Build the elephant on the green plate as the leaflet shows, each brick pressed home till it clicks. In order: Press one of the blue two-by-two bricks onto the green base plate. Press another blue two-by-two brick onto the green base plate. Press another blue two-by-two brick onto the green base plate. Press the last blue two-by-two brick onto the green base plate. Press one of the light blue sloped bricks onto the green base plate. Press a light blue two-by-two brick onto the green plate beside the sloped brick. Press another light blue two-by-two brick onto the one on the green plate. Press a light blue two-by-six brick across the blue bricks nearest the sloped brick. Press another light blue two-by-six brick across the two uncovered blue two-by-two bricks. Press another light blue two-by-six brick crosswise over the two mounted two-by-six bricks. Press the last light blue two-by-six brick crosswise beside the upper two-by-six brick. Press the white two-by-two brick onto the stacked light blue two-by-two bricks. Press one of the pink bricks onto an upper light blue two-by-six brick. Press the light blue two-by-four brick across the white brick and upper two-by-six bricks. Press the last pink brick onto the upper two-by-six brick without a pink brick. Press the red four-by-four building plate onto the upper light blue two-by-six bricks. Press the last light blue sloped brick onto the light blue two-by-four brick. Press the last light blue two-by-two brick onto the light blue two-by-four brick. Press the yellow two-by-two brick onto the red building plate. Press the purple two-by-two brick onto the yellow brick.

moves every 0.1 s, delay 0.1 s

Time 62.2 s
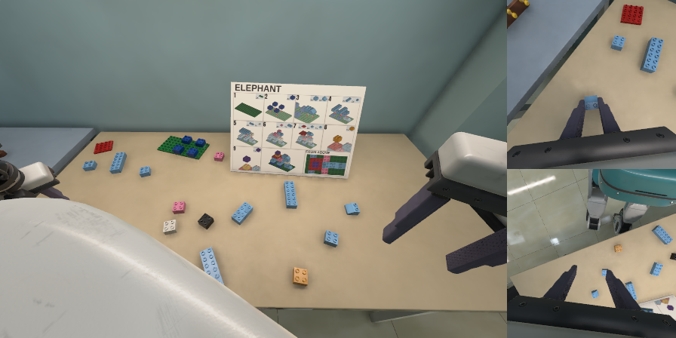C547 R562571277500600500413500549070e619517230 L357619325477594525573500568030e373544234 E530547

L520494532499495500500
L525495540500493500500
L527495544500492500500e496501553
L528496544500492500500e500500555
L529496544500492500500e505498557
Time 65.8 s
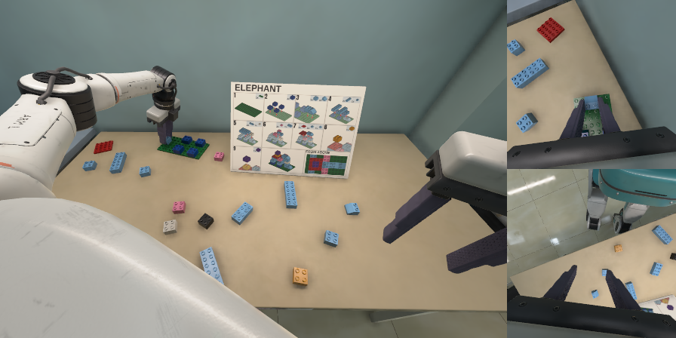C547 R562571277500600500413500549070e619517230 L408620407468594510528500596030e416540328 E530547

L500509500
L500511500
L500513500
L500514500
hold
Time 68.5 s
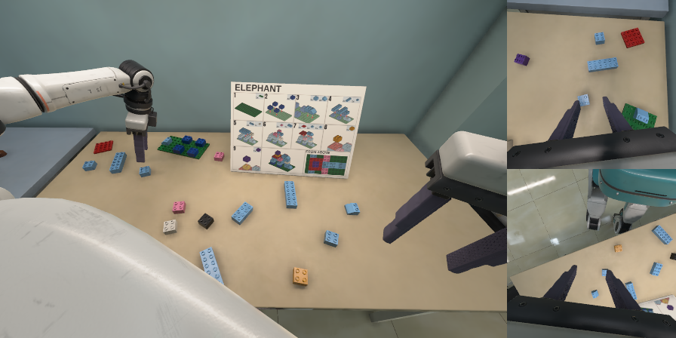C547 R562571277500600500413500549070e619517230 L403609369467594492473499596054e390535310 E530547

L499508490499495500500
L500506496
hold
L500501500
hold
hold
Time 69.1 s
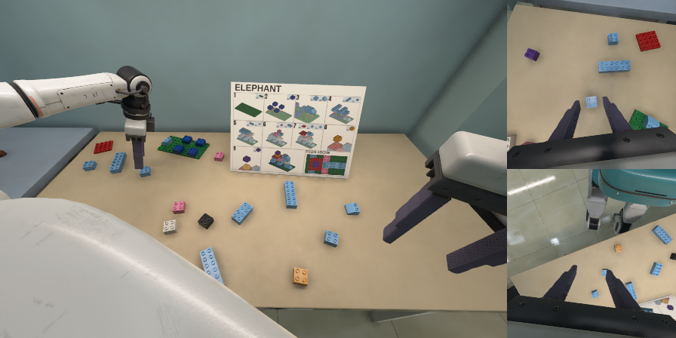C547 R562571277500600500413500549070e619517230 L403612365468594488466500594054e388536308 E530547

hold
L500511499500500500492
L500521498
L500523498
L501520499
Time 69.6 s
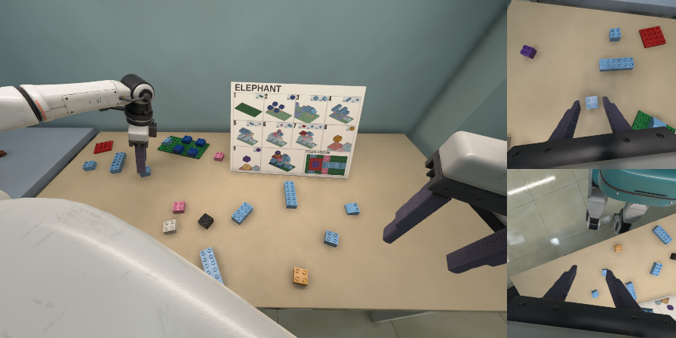C547 R562571277500600500413500549070e619517230 L402619364468594488466500594046e389537308 E530547

L501514499
L500508500
hold
L500501500500501500460
L501500500500501500460
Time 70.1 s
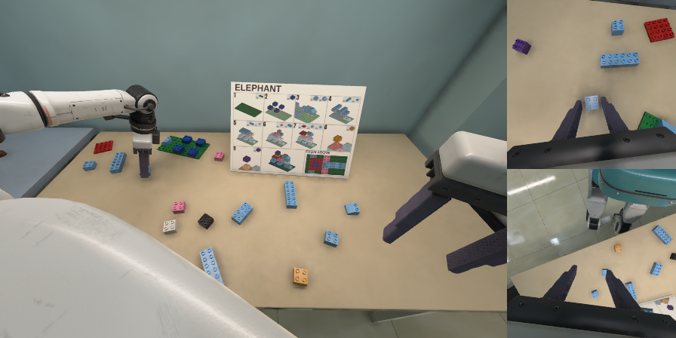C547 R562571277500600500413500549070e619517230 L403623364468594488466500594036e389538309 E530547

L500500500500500500469
hold
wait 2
L500494500
L500488501
L501485504500501500500
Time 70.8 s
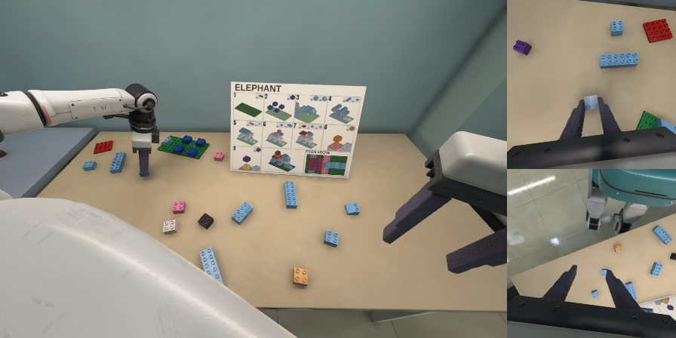C547 R562571277500600500413500549070e619517230 L403620364468594488467500594030e389537308 E530547

Re500500500 L503486509500504500500e504494504
L507488518500508501500
L510490528500512501500
L513492537500517501500
L515492543500521500500
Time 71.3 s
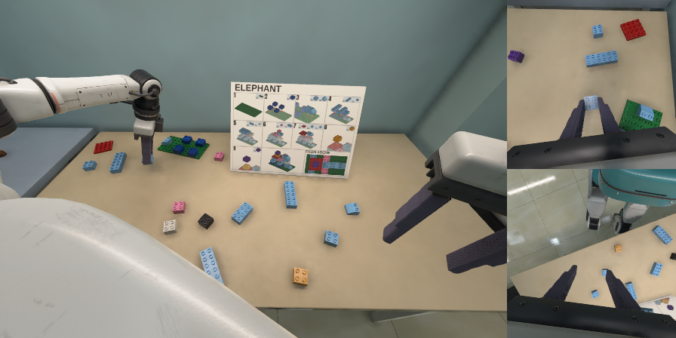C547 R562571277500600500413500549070e619517230 L406615374466594493481501598030e393535313 E530547

L515492545501522499500
L515493545501522499500
L514495541501520499500
L513496535501516500500
L509499527501511501500
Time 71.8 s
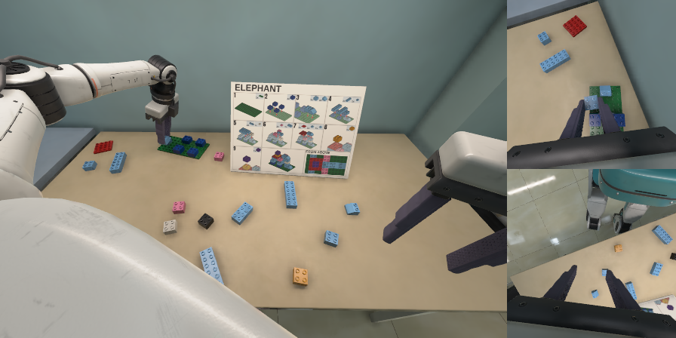C547 R562571277500600500413500549070e619517230 L414611398467594507522501598030e410535325 E530547

L506503519501507501500
L503508510501504500500
L500510503
L500507501
hold
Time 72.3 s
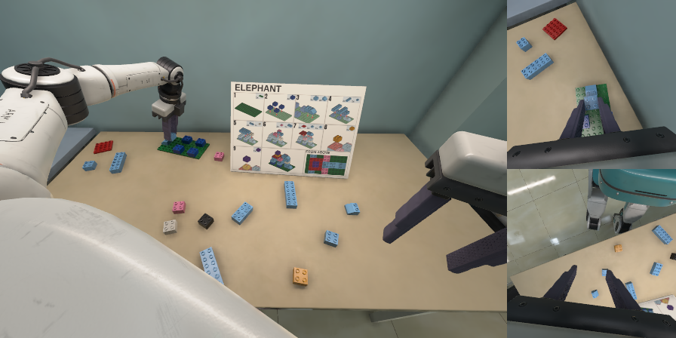C547 R562571277500600500413500549070e619517230 L416614404467594510528500596030e414536327 E530547

hold
hold
L500505500
L499509501
L499510501
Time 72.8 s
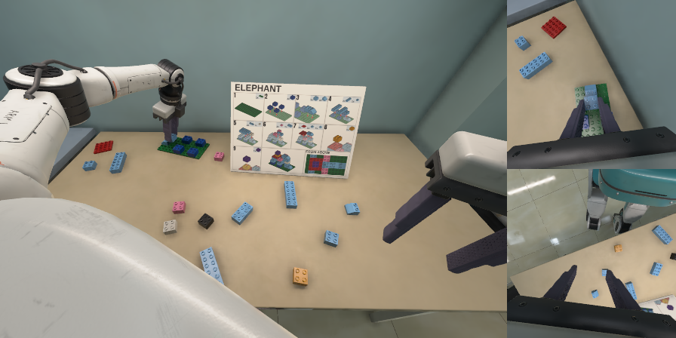C547 R562571277500600500413500549070e619517230 L416616404467594510528500596030e415537328 E530547

L500509501
L500507500
L499505500
L499504500
L500503500
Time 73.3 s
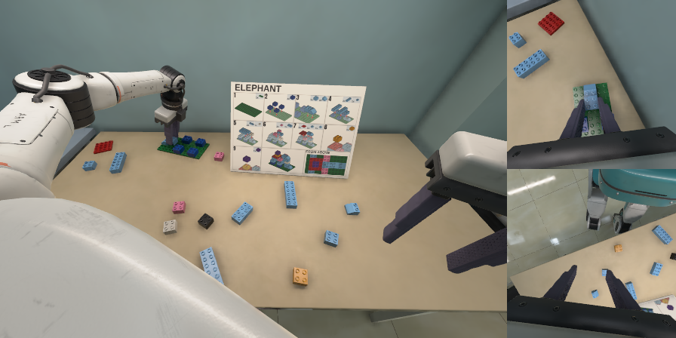C547 R562571277500600500413500549070e619517230 L416620404467594510528500596030e416539328 E530547

L500502500
L500502500
L500502500
L500502500499500500500
L500505500
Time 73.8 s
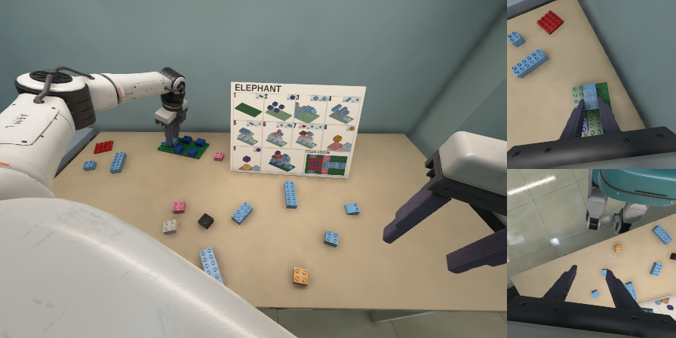C547 R562571277500600500413500549070e619517230 L416621404467594510528500596030e416539328 E530547

L500508499
L500510499
L500510500
L500510500
hold
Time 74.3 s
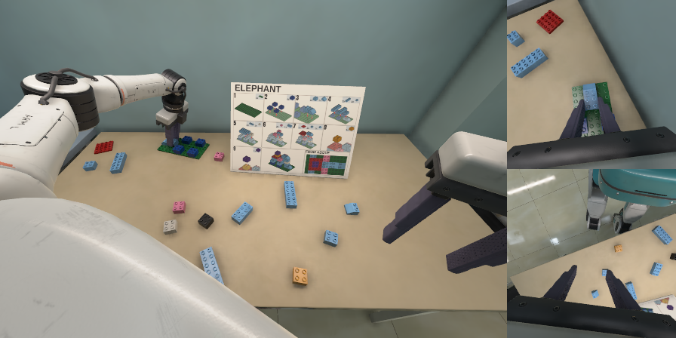C547 R562571277500600500413500549070e619517231 L415622405467594510528500596030e417540329 E530547

hold
L500505499
L500500499500500500510
hold
L500499500
hold
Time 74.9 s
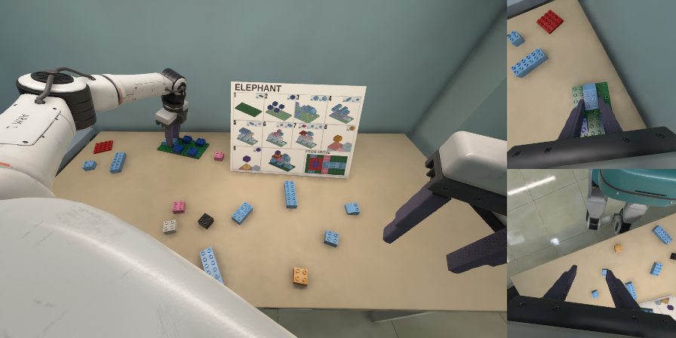C547 R562571277500600500413500549070e619517230 L416621404467594510528500596040e416540328 E530547

hold
hold
L500493500e499494500
L499486500e497490499
L493484496500503500500
L484485492499506499500
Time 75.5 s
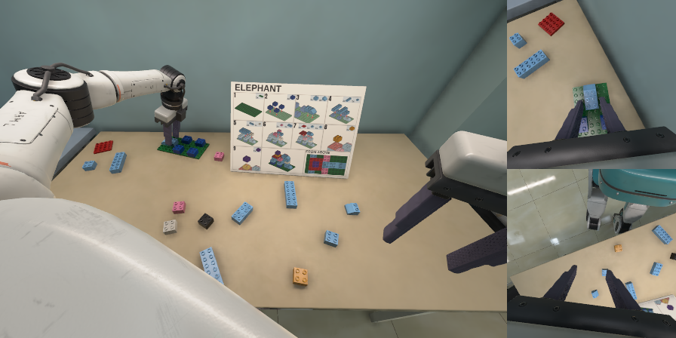C547 R562571277500600500413500549070e619517230 L415617404467594510529500596040e413536327 E530547

L473485488499510499500
L465485484499514498514
L459486481499517497500
L456486480498518496500
L455488479497519496500
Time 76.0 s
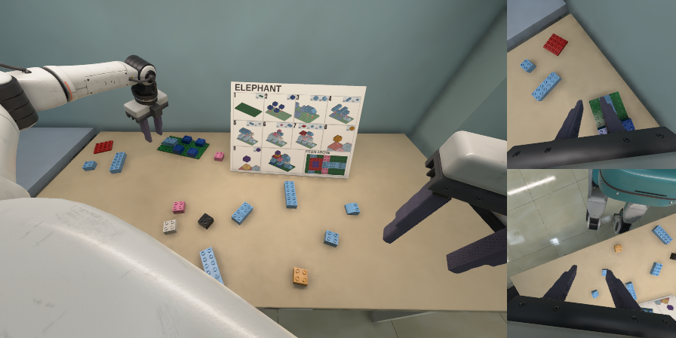C547 R562571277500600500413500549070e619517230 L400610397472595515548500587044e396534316 E530547

L455491479497520497500
L454498480497521498500
L453504481497521497500
L453509480496521497500
L453510480496520498500
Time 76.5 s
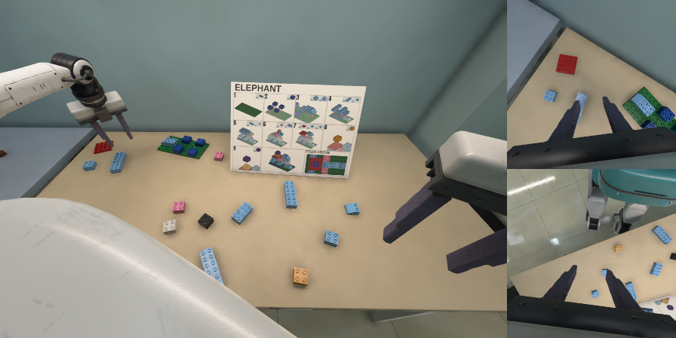C547 R562571277500600500413500549070e619517230 L373607384487597519580499560054e380538296 E530547

L455507480497519499500
L457504481498517499500
L462502483498514500500
L470501486499510500500
L482504491499506500500
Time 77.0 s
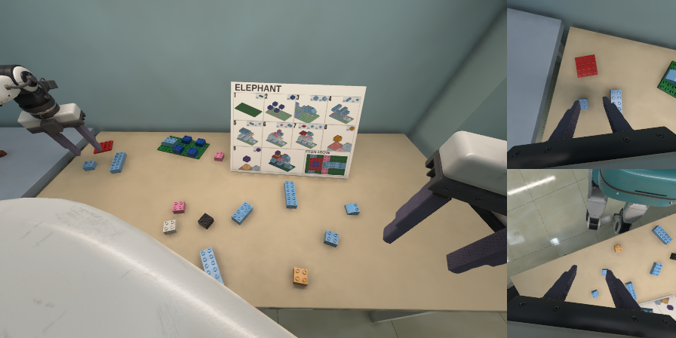C547 R562571277500600500413500549070e619517230 L352610375494598517594500535054e377538292 E530547

L491508495
L497506499500501501500
hold
hold
L501509499500501500491
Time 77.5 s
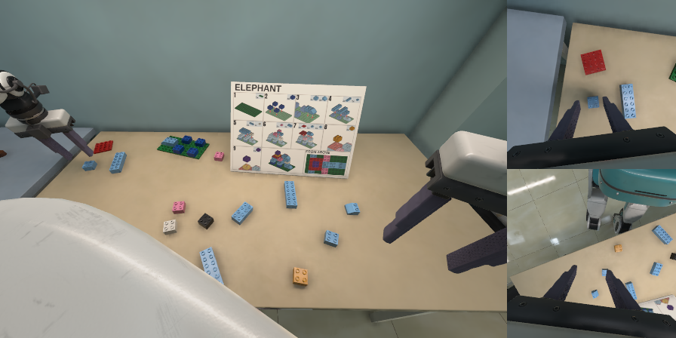C547 R562571277500600500413500549070e619517230 L346612372495598517596500529054e377539291 E530547

L502518497500503500500
L501521497
L500519498500501500500
L500515500
L500511500
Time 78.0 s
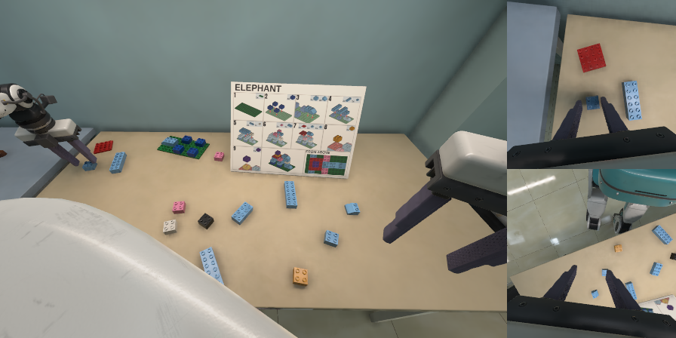C547 R562571277500600500413500549070e619517230 L347621371495599517596500526045e377539292 E530547

L500506500
L501502500500500500460
L501500500500500500460
L500500500500500500460
L500500500500500500460
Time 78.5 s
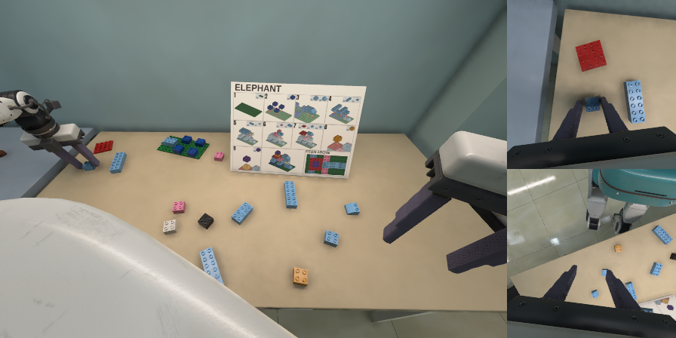C547 R562571277500600500413500549070e619517230 L347623371495598517596500526040e378539292 E530547

hold
hold
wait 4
L499493500
L501485500
L507484503500501500500
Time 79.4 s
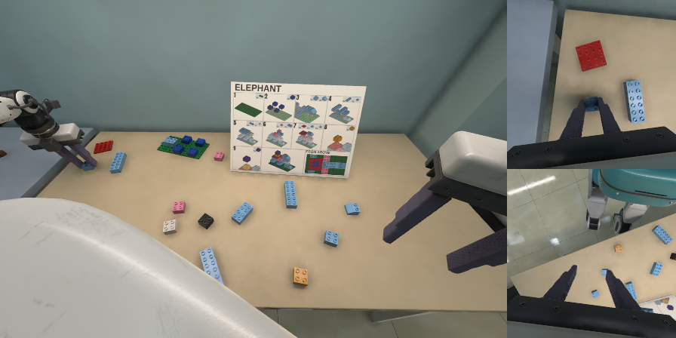C547 R562571277500600500413500549070e619517230 L347621371495598517596500526030e377539291 E530547

L513487507500503500500
L525490513500505500500
L536491518500507500500
L543491521500509500500
L547491523500511500500
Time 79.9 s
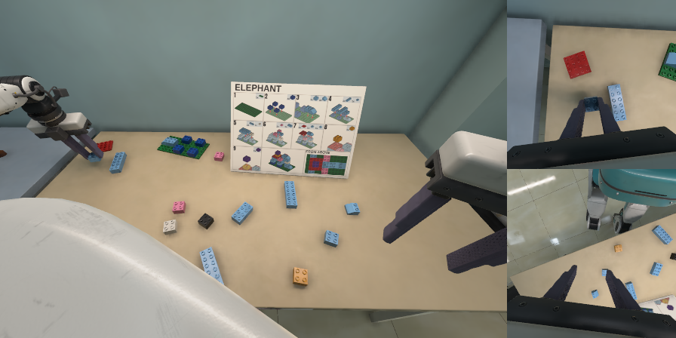C547 R562571277500600500413500549070e619517230 L357615376496598517598500519030e378538293 E530547

L549492522500512500500
L549492522501513499500
L549493522501513499500
L549494523500512499500
L549494523499512500500
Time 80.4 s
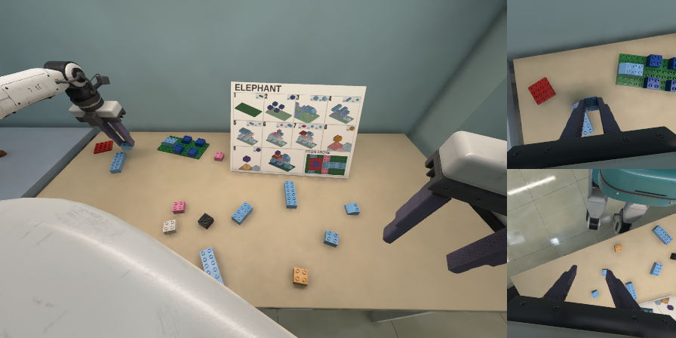C547 R562571277500600500413500549070e619517230 L383611389501598518600500497030e383537302 E530547

Re500500500 L548494523500511500500e523494526
L545495522500510500500
L540496520500509500500
L533499516500507500500
L524501512501505500500
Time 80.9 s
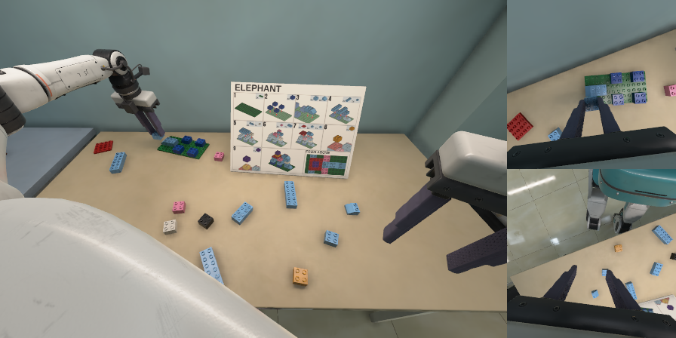C547 R562571277500600500413500549070e619517230 L410608402504599516597500475030e398535318 E530547

L513507506
L504511502
L500508501
L499503500
L500500500500501500500
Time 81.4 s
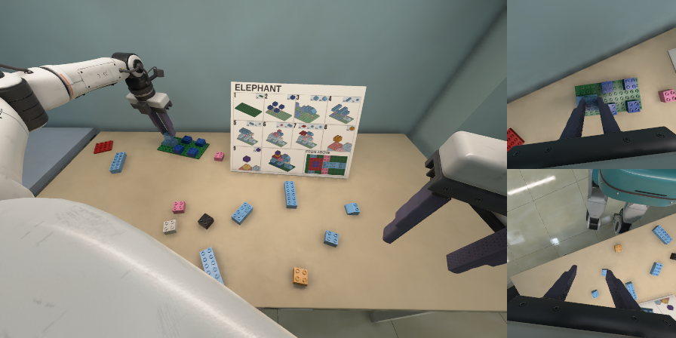C547 R562571277500600500413500549070e619517230 L415612405505598517596500472030e401536319 E530547

hold
L500500500
L500501500
L500505500499499500500
L500508500
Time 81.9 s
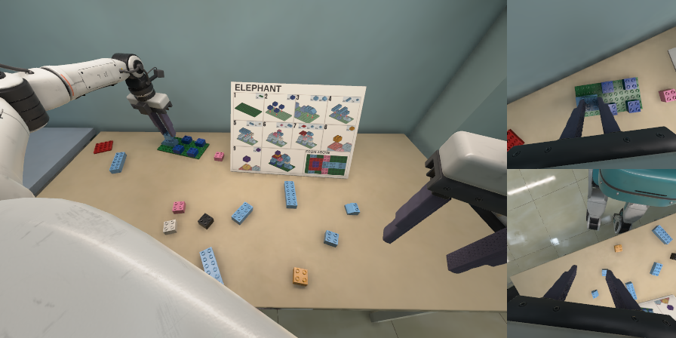C547 R562571277500600500413500549070e619517230 L415612405505598517596500472030e401536319 E530547

L501508500
L501507500
L500505500
L500503500
L499503500
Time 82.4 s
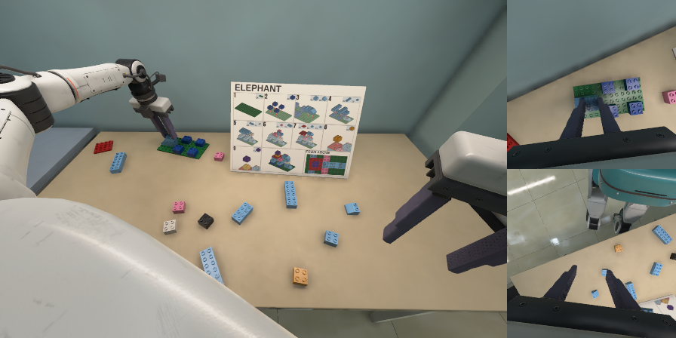C547 R562571277500600500413500549070e619517230 L415615405505599516596500472030e402537320 E530547

L499504500
hold
L499505500500500501500
L499508500
L499511500
L499512500
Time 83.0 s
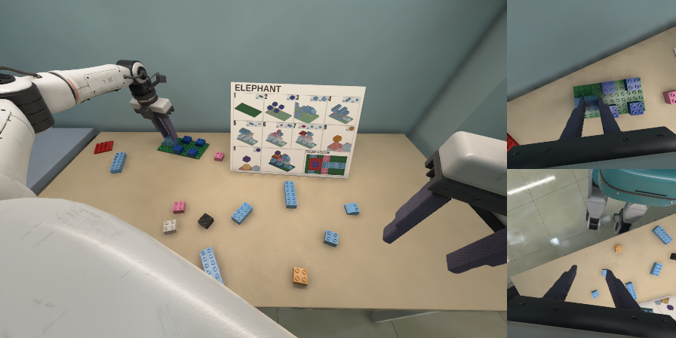C547 R562571277500600500413500549070e619517230 L415616405505598517596500472030e402537321 E530547

L499513500
hold
hold
L499506500
L500501500500500500510
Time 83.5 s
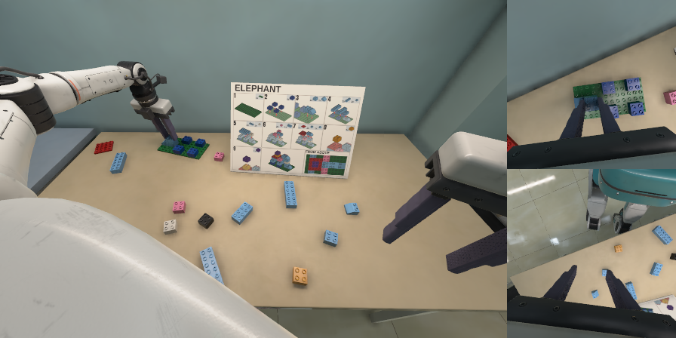C547 R562571277500600500413500549070e619517230 L415616405505598517596500472030e402538321 E530547

L500499500
hold
hold
hold
hold
L500493500
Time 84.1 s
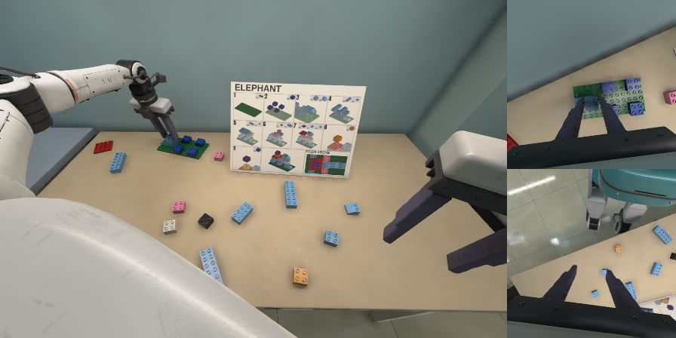C547 R562571277500600500413500549070e619517230 L415616405505598517596500472040e401537320 E530547

L500487498
L503486492500501500500
L506491484499503500500
L512494474499505500500
L516497464498506500500
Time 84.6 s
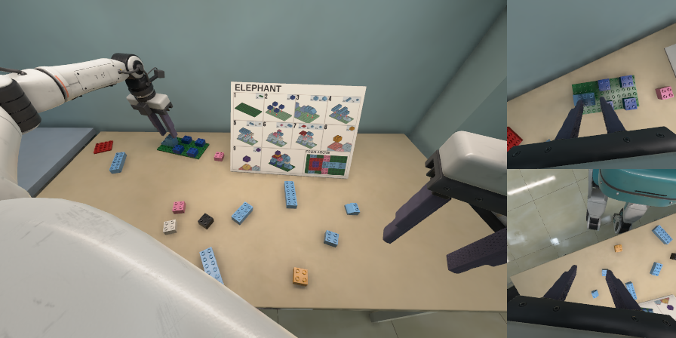C547 R562571277500600500413500549070e619517230 L417611401505599516596500470040e398536317 E530547

L519498457497508501500
L521499453496509502500
L523500451494510502500
L524500451493510502500
L524500452493510503500
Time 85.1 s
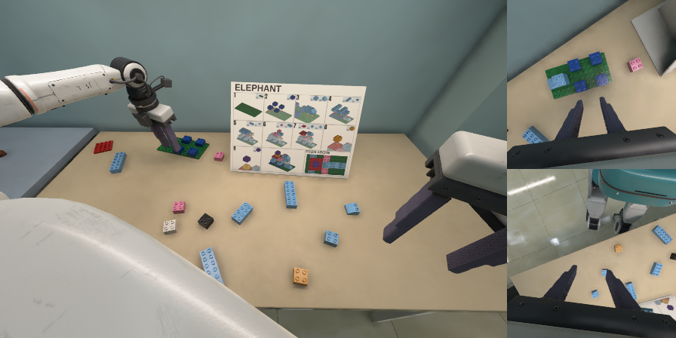C547 R562571277500600500413500549070e619517230 L428610378504599511590501456040e387536306 E530547

L524501452492511504500
L524501452492511504500
L525501452492511504500
L525501453492511505500
Re500500500 L525500453492510506540e511495513
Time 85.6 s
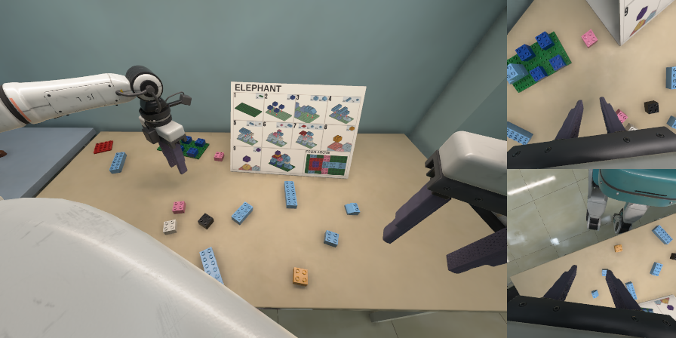C547 R562571277500600500413500549070e619517230 L441610352498600498579501439040e386536305 E530547

L524500453492510506540
L524499454493510506540
L523500453494510505540
L523500453494509505540
L523499454494509505538
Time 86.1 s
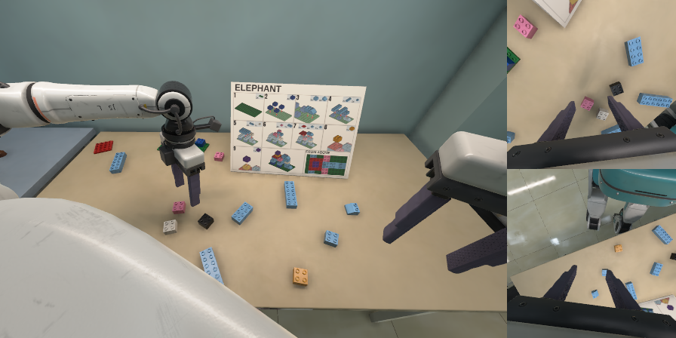C547 R562571277500600500413500549070e619517230 L454610327485598488566501425080e393535313 E530547

L523499454495509505500e533494524
L522499454496508505500
L522499454497508504500
L521500455497507502500
L519500458498506502500
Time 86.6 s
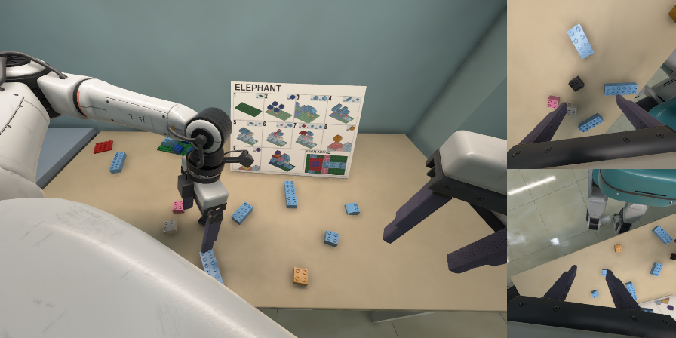C547 R562570277500600500413500549070e619517230 L468609299472595484551501414118e417532328 E530547

L517500465498505501500
L514501472498504500500
L508505482499502500500
L504508491
L501506497
